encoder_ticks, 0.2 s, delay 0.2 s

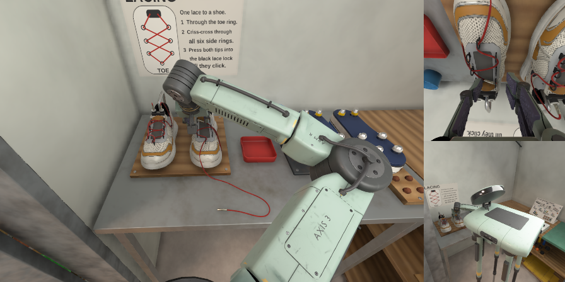R joints 70 96 -71 117 71 -91 62, 762 -134 145, 55 -22 -81, 30 95 -6, 48. Torso joints 599. Base. Head -17 41. Camera 237 -25 516, 72 -22 -66, -29 -96 0
2849,3145,1242,3385,2853,1017,2750,48,599,0,0,2048,1853,2518

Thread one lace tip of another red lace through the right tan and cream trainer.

2827,3150,1220,3374,2835,1011,2770,48,599,0,0,2048,1854,2518
